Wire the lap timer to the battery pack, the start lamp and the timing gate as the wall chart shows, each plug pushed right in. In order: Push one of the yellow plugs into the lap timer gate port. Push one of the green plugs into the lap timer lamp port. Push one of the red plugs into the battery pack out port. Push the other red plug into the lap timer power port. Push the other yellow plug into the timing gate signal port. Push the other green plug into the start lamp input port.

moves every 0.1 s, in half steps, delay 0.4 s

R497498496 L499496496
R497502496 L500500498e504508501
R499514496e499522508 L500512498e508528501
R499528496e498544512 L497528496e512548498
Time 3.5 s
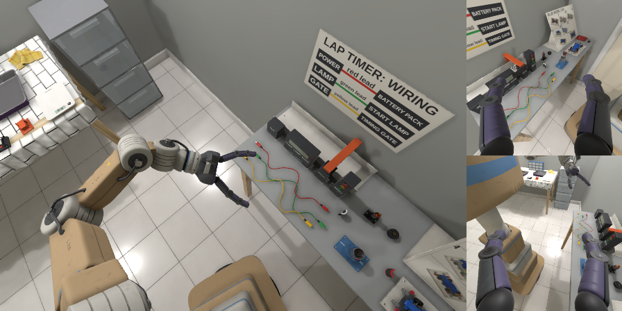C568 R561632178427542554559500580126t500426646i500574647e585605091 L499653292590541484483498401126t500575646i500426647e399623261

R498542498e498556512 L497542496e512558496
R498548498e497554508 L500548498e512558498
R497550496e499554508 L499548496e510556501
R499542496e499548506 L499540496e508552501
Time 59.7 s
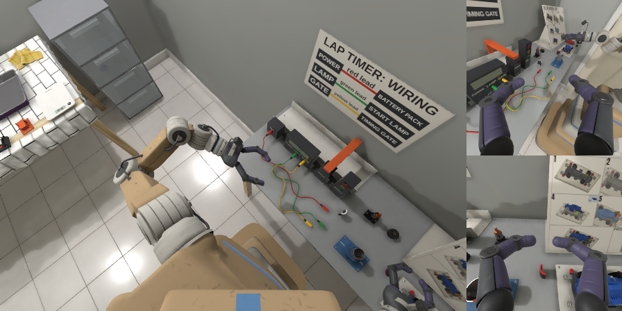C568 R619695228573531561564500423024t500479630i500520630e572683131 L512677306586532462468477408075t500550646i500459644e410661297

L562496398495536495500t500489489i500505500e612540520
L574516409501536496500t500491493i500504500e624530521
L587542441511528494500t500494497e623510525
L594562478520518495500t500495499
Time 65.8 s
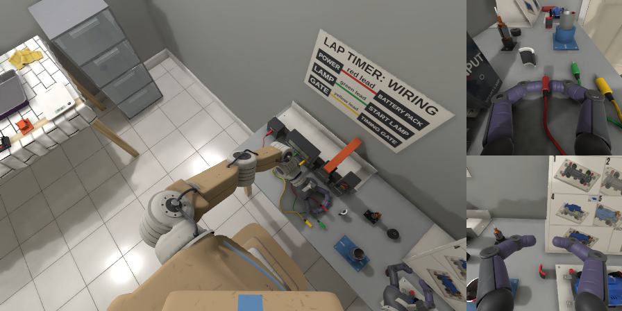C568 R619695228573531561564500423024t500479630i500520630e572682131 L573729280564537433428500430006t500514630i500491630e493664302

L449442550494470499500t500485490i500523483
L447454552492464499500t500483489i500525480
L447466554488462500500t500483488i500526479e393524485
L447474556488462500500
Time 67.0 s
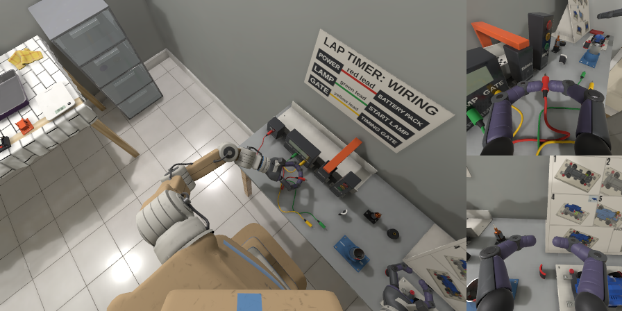C568 R619695228573531561564500423024t500479630i500520630e572683131 L550710306591532473475488404006t500513630i500491631e440678297

L471508540492462499500t500484490i500524481
L473512540492460501500t500484489i500525480
L477512538490460501500t500483489i500526479
L479514535490460501500
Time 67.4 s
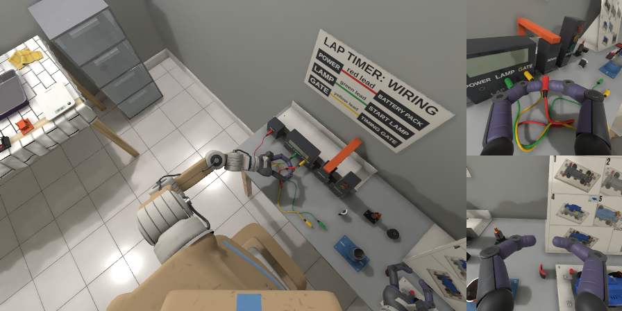C568 R619695228573531561564500423024t500479630i500520630e572683131 L542710317595531497503480402006t500513630i500491631e431680287

L484516533492462501500
L488518532492462501500
L494520529490460501500t500485490i500524481
L500518528490462501500t500483489i500526479
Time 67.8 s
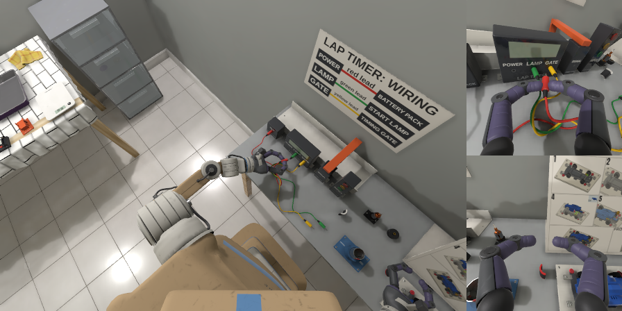C568 R619695228573531561564500423024t500479630i500520630e572683131 L535714328592532524534472410006t500513630i500491631e428683277

L507516523496474501500
L511514521498488500500
L510506513t500484490i500524481
Lt500488493i500520486
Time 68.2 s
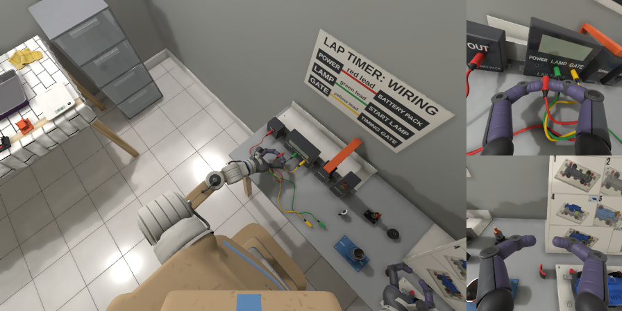C568 R619695228573531561564500423024t500479630i500520630e572683131 L533718335582535546557467425006t500513630i500491631e433687266

Lt500492495i500515490
Lt500493496i500514491
hold
Lt500492496
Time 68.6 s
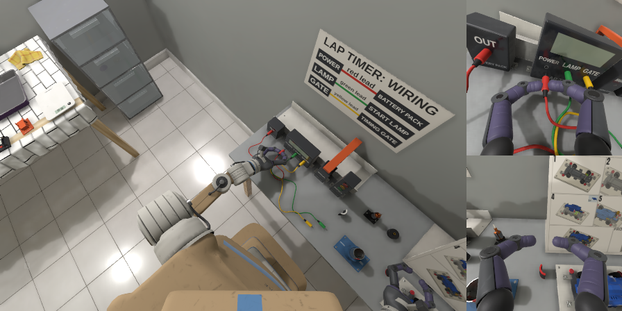C568 R619695228573531561564500423024t500479630i500520630e572683131 L535721339577536552563465430006t500513630i500491631e440689264

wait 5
L507496507498500502500
L516492512495500507500
L514494512
L509494507
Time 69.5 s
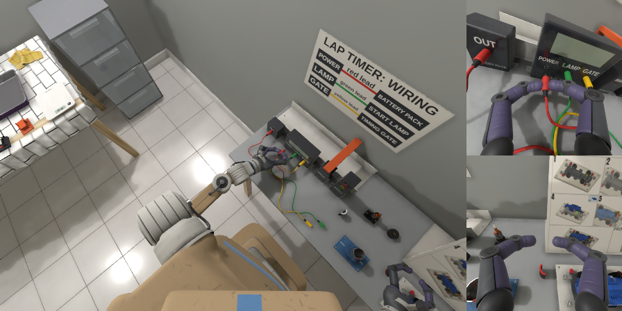C568 R619695228573531561564500423024t500479630i500520630e572683131 L535721339577536552563465430006t500514630i500491631e440689264

L505498505
L507496505
L507496505
L509496507t500490495i500516489
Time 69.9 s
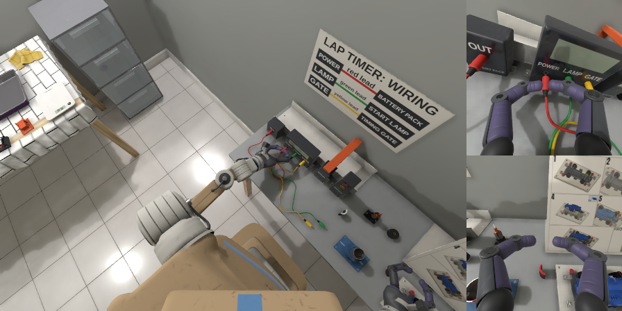C568 R619695228573531561564500423024t500479630i500520630e572683131 L537720342576540551564466431006t500514630i500491631e442689266

L509498509t500489494i500518487
L509496509t500487493i500521485
L509496509t500485492i500523483
L512496510t500484490i500525480
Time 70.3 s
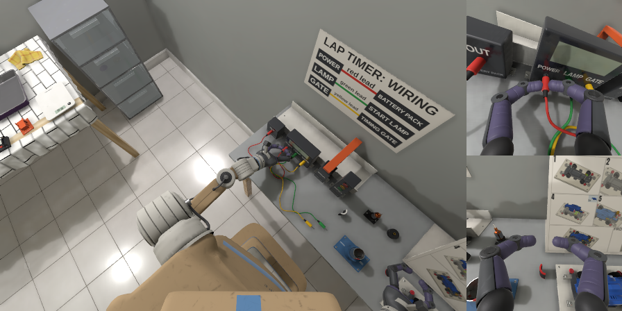C568 R619695228573531561564500423024t500479630i500520630e572683131 L538720342576540551564466431006t500514630i500491630e444689268

L512494510t500483489i500526479
L512494510
L509496509
hold
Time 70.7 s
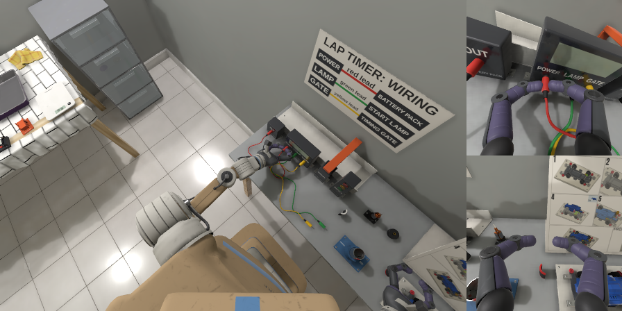C568 R619695227573531561564500423024t500479630i500520630e572683131 L539720343576540551564466431006t500514629i500491630e445689268

hold
L507498509
L505498505
L503496504
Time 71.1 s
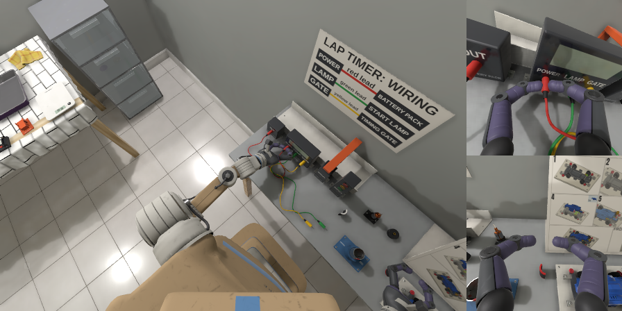C568 R619695228573531561564500423024t500479630i500520630e572683131 L540720344576540551564466431006t500513629i500491630e446689269

hold
L503496504
hold
hold
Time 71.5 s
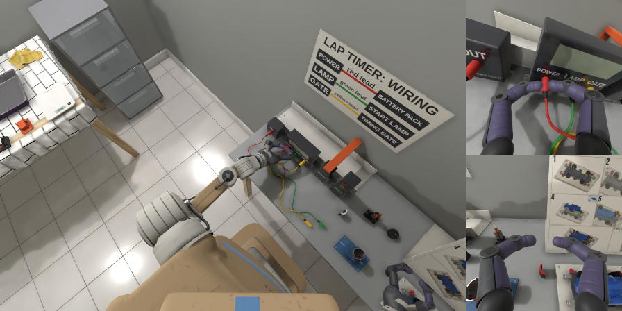C568 R619695228573531561564500423024t500479630i500520630e572683131 L540720344576540551564466431006t500513629i500491630e446689269

L498496500
L496496499t500487493i500521485
Lt500496498i500508496
Lt500501500i500499500
Lt500503500i500497500
Lt500505500i500495500
L500498500t500506500i500492499
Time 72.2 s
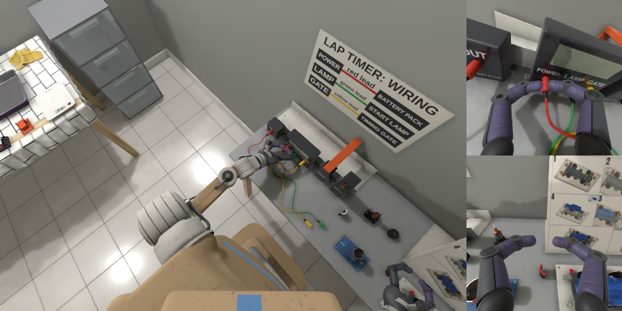C568 R619695228573531561564500423024t500479630i500520630e572683131 L540720343576540551564466431006t500513629i500491630e445689269

Lt500504500i500494500
Lt500499500
Lt500498500
hold
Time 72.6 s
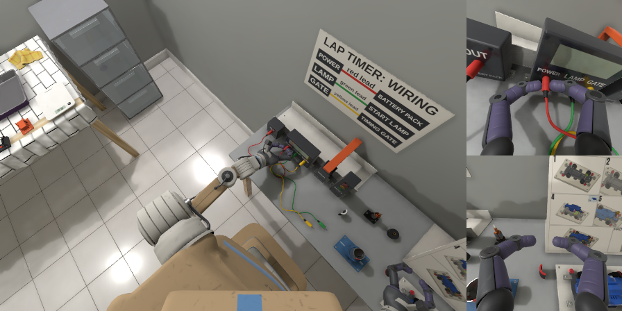C568 R619695228573531561564500423024t500479630i500520630e572683131 L540720343576540551564466431011t500517630i500489631e445689269

hold
L496478486t500502500i500497500
L496460472500502500500
L499454454504514501500
L503458437508528501500e457488512
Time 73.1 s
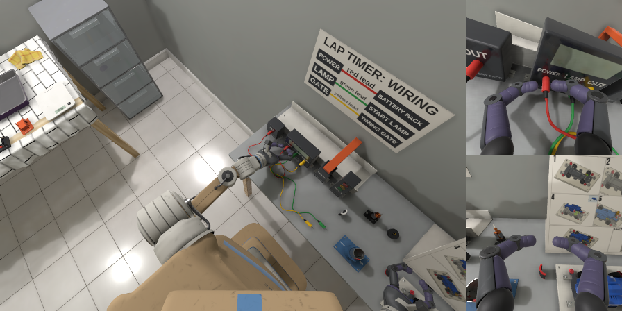C568 R619695228573531561564500423024t500479630i500520630e572683131 L540720344576540551564466431019t500518630i500483630e445689269

L506464426512536500500
L509474424512538502500
L513482419512540502500
L514486417510540501500
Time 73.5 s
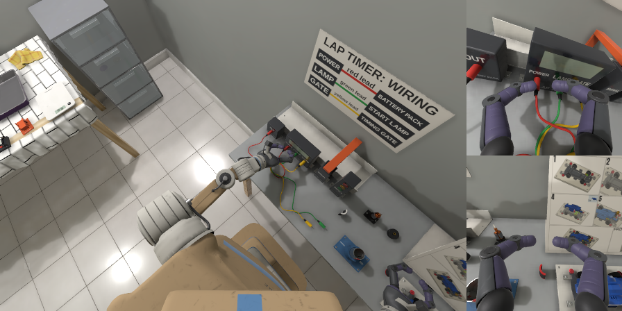C568 R619695228573531561564500423024t500479630i500520630e572683131 L540715340577540550563466430023t500520630i500481630e442689266

L514490417510540501500
L516494417510540503500
L517498421510538503500
L517502419510540501500
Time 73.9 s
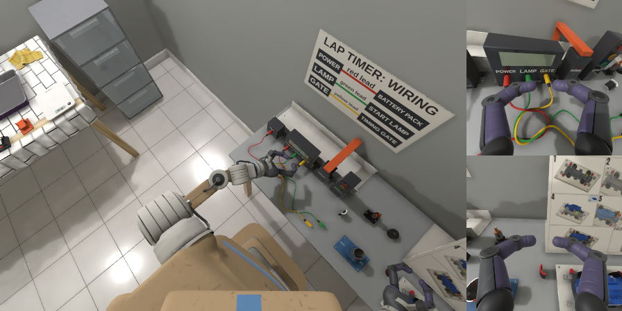C568 R619695228573531561564500423024t500479630i500520630e572682131 L542709322588538530541475412024t500520630i500480630e434686270

L517504419512540500500
L517508421512538500500
L517512423510538503500
L517516423510540503500
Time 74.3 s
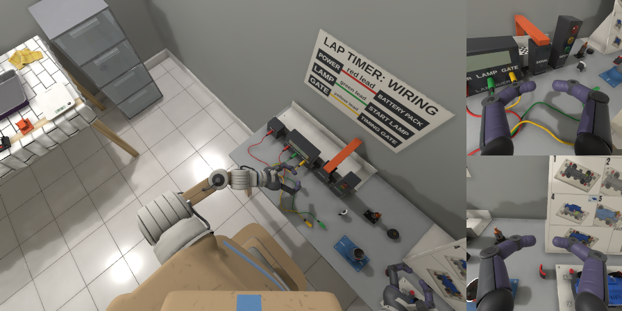C568 R619695228573531561564500423024t500479630i500520630e572682131 L546708304592538508516482403024t500520630i500480630e432685274

L516520427510540503500
L516524429510538501500
L514528441510534501500
L511530452508530501500
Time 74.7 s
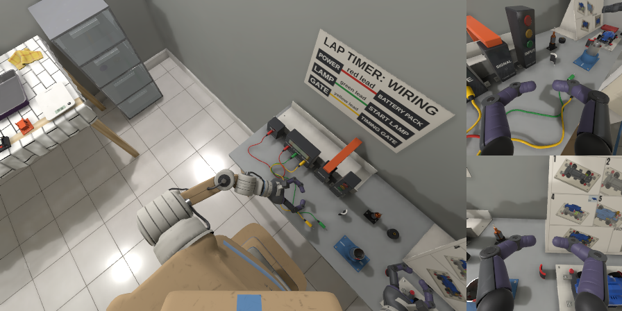C568 R619695228573531561564500423024t500479630i500520630e572682131 L550710287591539485488491401024t500520630i500480630e435685278

L507530467506518501500
L503528479
L501516490500502502500
hold
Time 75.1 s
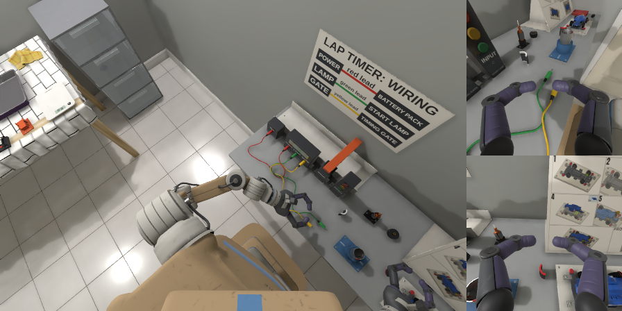C568 R619695228573531561564500423024t500479630i500520630e572682131 L554716272584542465462498408024t500520630i500480630e442685283

hold
hold
L496510501
L496522499
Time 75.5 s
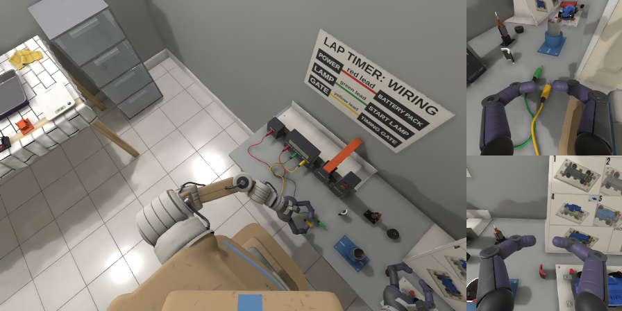C568 R619695228573531561564500423024t500479630i500520630e572682131 L555722267580544459454501411024t500520630i500480630e446686283

L496526499
L498524500
L498520500
L498514498
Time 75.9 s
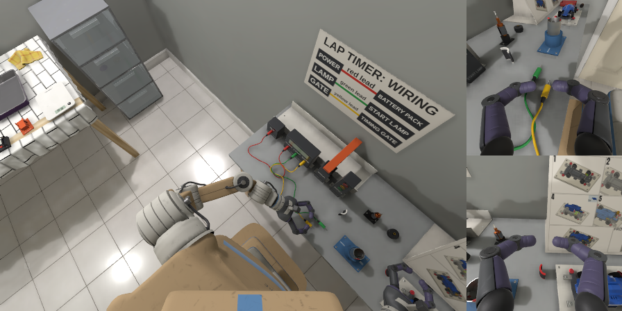C568 R619695228573531561564500423024t500479630i500520630e572682131 L555723267580544459454500411024t500520630i500480630e446686283

L498506498
hold
Lt500494500i500505500
hold
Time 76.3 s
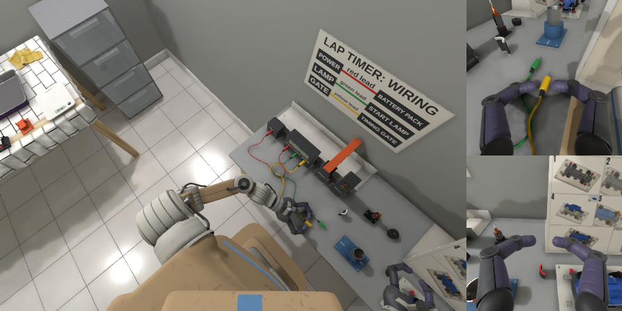C568 R619695228573531561564500423024t500479630i500520630e572682131 L555728267580544459454500411024t500520630i500480630e447686282

hold
Lt500497500i500505500
Li500505500
Li500505500
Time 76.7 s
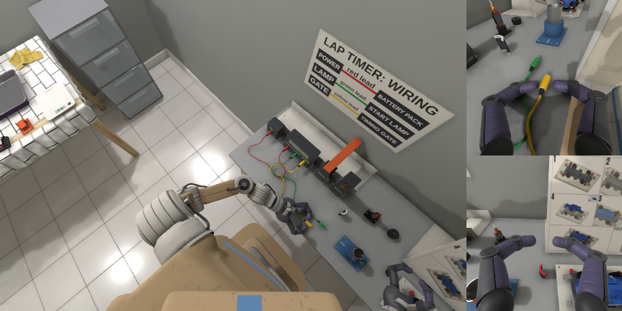C568 R619695228573531561564500423024t500479630i500520630e572682131 L555729267580544459454500411023t500519630i500480630e447686282

Lt500497500i500506499
hold
Lt500497500i500506499
Lt500498498i500506497
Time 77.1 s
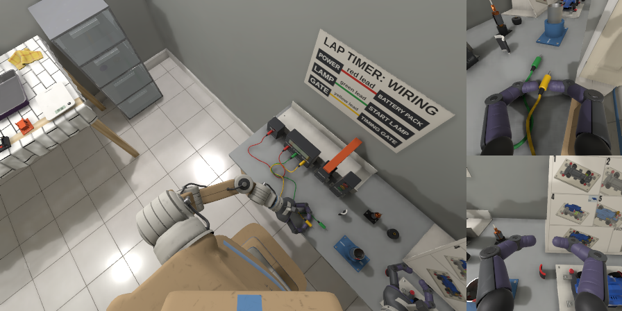C568 R619695228573531561564500423024t500479630i500520630e572682131 L555729267580544459454501411013t500514630i500484631e447686282

Lt500491494i500516490
Lt500485489i500525482
Lt500484489i500525482
hold
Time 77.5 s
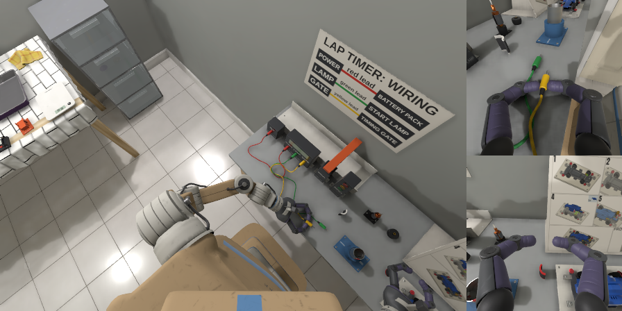C568 R619695228573531561564500423024t500479630i500520630e572682131 L555729267580544459454501411009t500512630i500486631e447686282

Lt500484489
Li500525483
hold
hold
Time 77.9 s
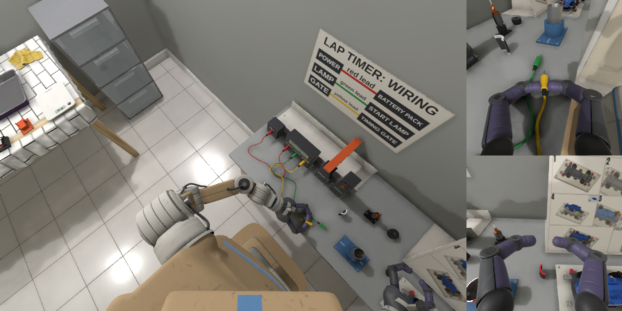C568 R619695228573531561564500423024t500479630i500520630e572682131 L555729267580544459454501411006t500511629i500489629e447686282

Le498494516
Lt500483488i500525482e495488533
Le496484541
L498498498e497484537
L498480500e496486529
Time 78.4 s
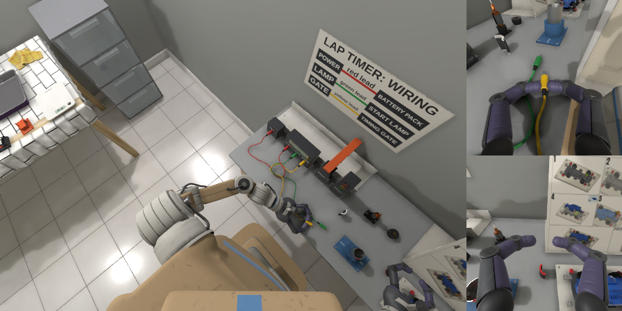C568 R619695228573531561564500423024t500479630i500520630e572682131 L555729267580544459454501411006t500511629i500489629e447686282

L499458506500498500500
L500438516500490498500t500484489i500524484
L502432528498480500500t500487492i500519488
L503440536498472500500t500491495i500514493
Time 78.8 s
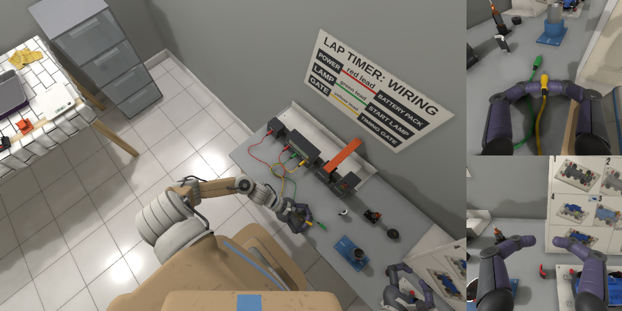C568 R619695228573531561564500423024t500479630i500520630e572682131 L555729267580544459454500411006t500511630i500489629e446683289

L504452542500464500500t500492495i500513493
L504464544500460498500t500490493i500515491
L504474540500462498500t500488492i500518489
L503484538502462498500t500487491i500520487
